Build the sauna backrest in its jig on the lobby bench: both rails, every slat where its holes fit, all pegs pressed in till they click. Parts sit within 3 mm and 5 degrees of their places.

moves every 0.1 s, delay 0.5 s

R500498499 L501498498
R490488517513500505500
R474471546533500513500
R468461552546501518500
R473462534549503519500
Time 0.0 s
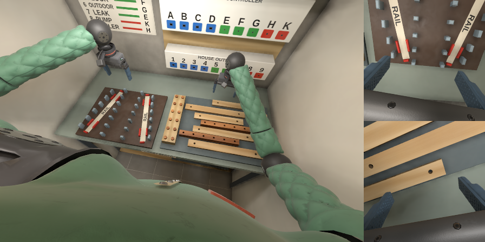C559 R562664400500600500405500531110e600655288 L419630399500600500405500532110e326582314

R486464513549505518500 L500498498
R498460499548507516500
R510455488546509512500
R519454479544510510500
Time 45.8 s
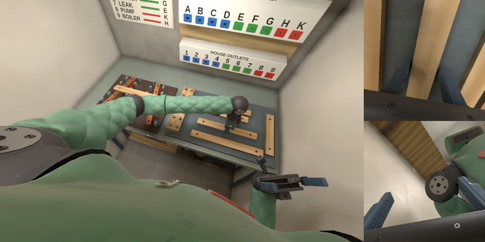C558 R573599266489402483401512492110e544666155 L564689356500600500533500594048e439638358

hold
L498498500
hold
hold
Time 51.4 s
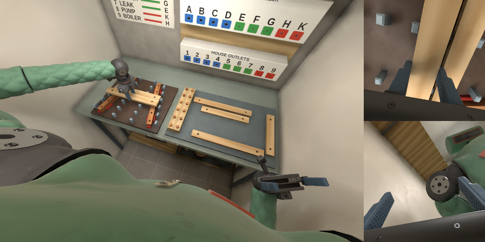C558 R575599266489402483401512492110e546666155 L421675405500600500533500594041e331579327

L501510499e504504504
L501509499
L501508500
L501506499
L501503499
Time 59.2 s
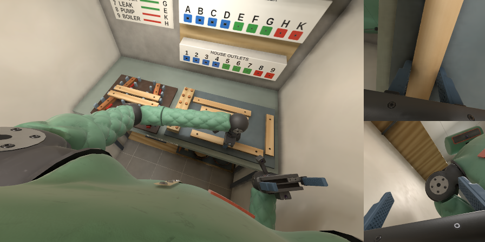C558 R573599266489402483401512492110e544666155 L560690333500600500532500595041e436645351

L493458502
L479455506
L458465511
L441478517
L435490519
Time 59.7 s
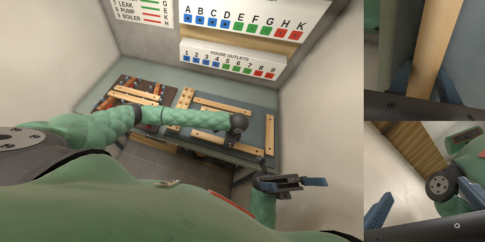C558 R573599266489402483401512492110e544666155 L560687333500600500532500595041e436644353

L434496519500500500500
L434498519
L433499519
L435499519
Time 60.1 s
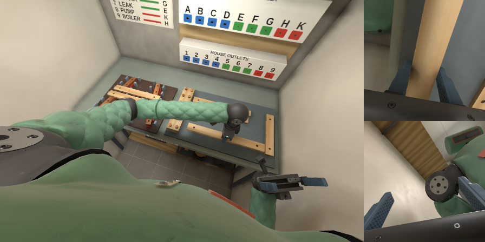C558 R573599266489402483401512492110e544666155 L548671336500600500532500595041e422638357

L436499518
L436498519
L436498519
L436498519
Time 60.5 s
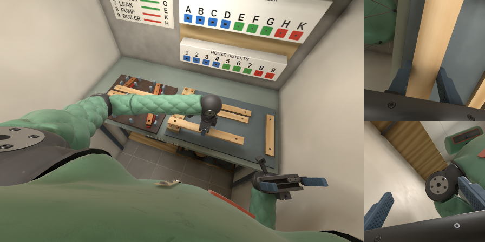C558 R573599266489402483401512492110e545666155 L521670345501600500532500595041e393629354

L436497518
L435498519
L436498518e451452473
L435498519e454449472
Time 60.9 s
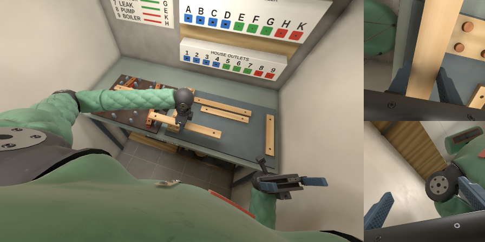C558 R574599266489402483401512492110e545666155 L494670353500600500532500595041e366615346

L436497519
L436498519
L437498518
L435497519
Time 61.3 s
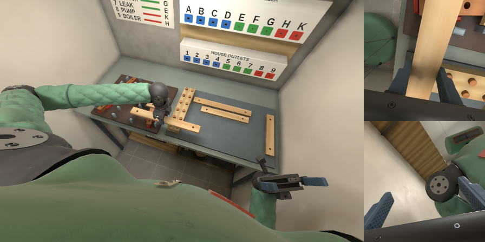C558 R574599266489402483401512492110e546666155 L468670361500600500532500595041e344597335

L439498518
L441502517501500501500
L455507512
L473511507
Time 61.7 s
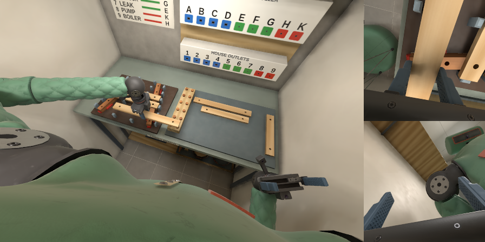C558 R574599266489402483401512492110e546666155 L441670370500600499532500595041e328577323

L490510503
hold
hold
L501498498
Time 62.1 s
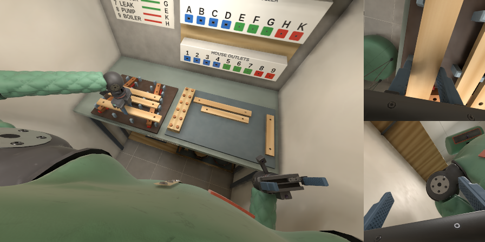C558 R575599266489402483401512492110e547666155 L417671378500600500532500595041e321563314

hold
hold
L501498499
L503498499
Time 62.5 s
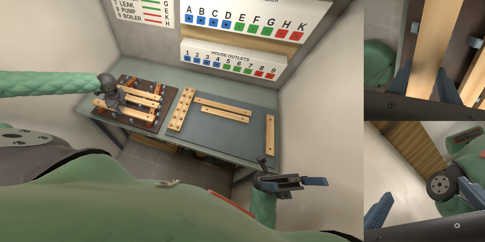C558 R575599266489402483401512492110e547666155 L412675379500600500532500595041e321563313

hold
hold
hold
L500503498
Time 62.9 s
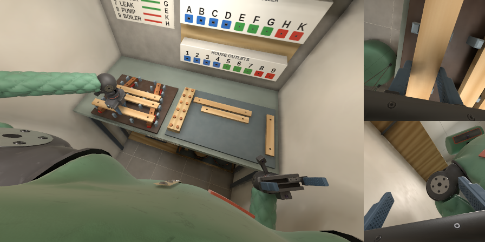C558 R575599266489402483401512492110e546666155 L412675379500600500532500595041e321563313

L500509498
L501511498
L501509499
L500507499500500500500
